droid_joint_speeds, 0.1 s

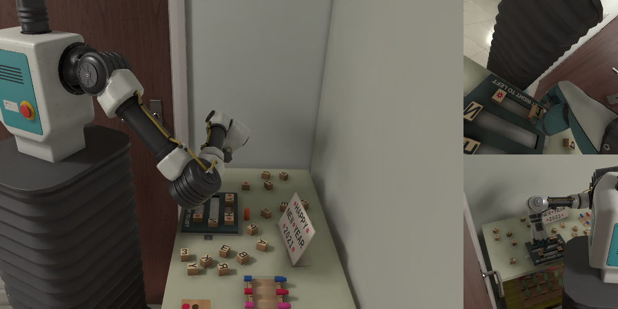R joints -10 49 119 86 -98 -86, 260 -294 892, 1 1 -100, -39 92 0, 12, tips 15 28 124, 16 65 126, 7 45 63, -10 42 56, -22 42 51. Torso joints 426. Base. Camera -671 -852 1583, 80 39 -46, 45 -89 2

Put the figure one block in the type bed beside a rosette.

[0.01, -0.13, -0.04, -0.12, -0.11, -0.09, 1.00, 0.000, 0.000, 0.000, 0.000, 0.000, 0.000, 0.000, 0.000, 0.000, 0.000, 0.000, 0.000, 0.000, 0.000, 0.000, 0.000, 0.000, 0.000, 0.00]
